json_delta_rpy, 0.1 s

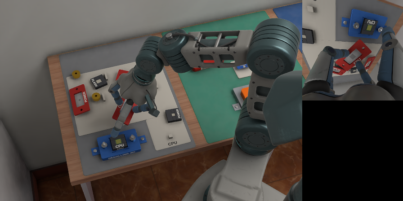R 454 -67 939, 30 8 -95, 91 26 31, 33, tips 0 -26 157, 105 0 152, 0 26 158, -106 0 152. Camera -20 461 1941, 35 -47 -81, -82 -58 -1

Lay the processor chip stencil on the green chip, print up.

{"arm": {"position": {"x": -1.9, "y": 6.2, "z": 1.9}, "rotation": {"roll": -2.1, "pitch": -1.0, "yaw": 7.4}, "grip": 0.11, "ring": {"ring_x": 1.3, "ring_y": 0.0, "ring_z": 0.8}}}
